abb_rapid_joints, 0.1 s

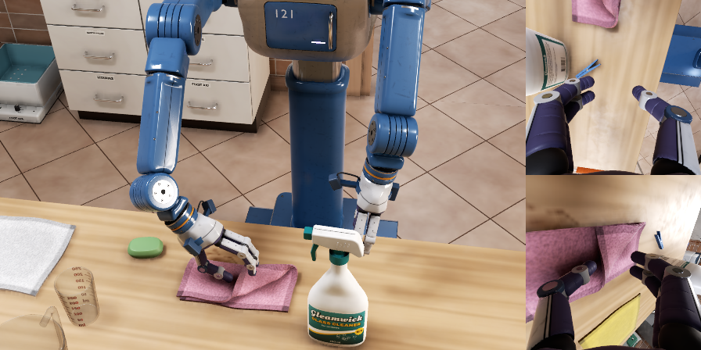R joints 107 -4 57 48 -57 -117, 672 -49 46, 1 62 -79, 0 79 62, 48, tips 0 -33 145, 12 32 147, -12 31 147. L joints 133 -1 88 18 -41 -9, 611 173 116, 7 -20 -98, -100 -8 -6, 53, tips 0 36 145, 12 -35 147, -12 -35 146. Torso joints 778. Camera 1586 227 1113, -73 -17 -66, -19 98 -5
T_ROB_R: MoveAbsJ [106.7,-3.5,56.6,48.4,-57.1,-116.5], vmax, fine, tool0;
T_ROB_R: g_MoveTo 47.8;
T_ROB_R: Set_thumb [0.0,-32.9,145.4];
T_ROB_R: Set_index [11.5,32.4,146.7];
T_ROB_R: Set_middle [-11.5,31.5,147.0];
T_ROB_L: MoveAbsJ [133.3,-0.7,88.3,18.5,-41.2,-8.9], vmax, fine, tool0;
T_ROB_L: g_MoveTo 53.5;
T_ROB_L: Set_thumb [0.0,36.0,145.3];
T_ROB_L: Set_index [11.5,-34.5,146.5];
T_ROB_L: Set_middle [-11.5,-34.7,146.5];
Set_torso [777.5];

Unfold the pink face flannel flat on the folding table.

T_ROB_R: MoveAbsJ [104.9,-4.3,53.0,47.5,-58.3,-114.5], vmax, fine, tool0;
T_ROB_R: g_MoveTo 47.9;
T_ROB_R: Set_thumb [0.0,-32.9,145.5];
T_ROB_R: Set_index [11.5,32.3,146.7];
T_ROB_R: Set_middle [-11.5,32.7,147.4];
T_ROB_L: MoveAbsJ [133.3,-0.7,88.2,18.5,-41.2,-8.9], vmax, fine, tool0;
T_ROB_L: g_MoveTo 54.1;
T_ROB_L: Set_thumb [0.0,36.5,145.3];
T_ROB_L: Set_index [11.5,-34.9,146.6];
T_ROB_L: Set_middle [-11.5,-35.1,146.5];
